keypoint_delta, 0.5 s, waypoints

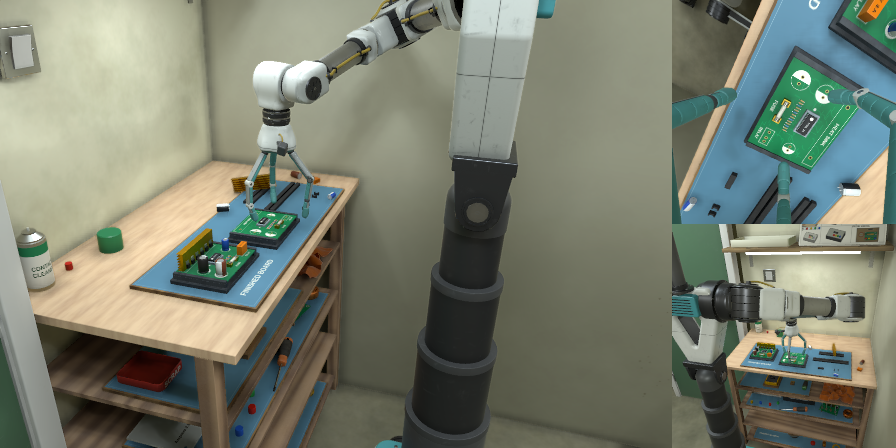R -121 497 1140, -1 100 0, -96 -1 27, 113, tips 0 -66 199, 53 31 199, -53 30 199. Base. Camera 567, 1 42 91, 100 -3 0

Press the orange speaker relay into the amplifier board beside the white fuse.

R500500500560501483440500517t500469501i530518501m470518501 B500500500
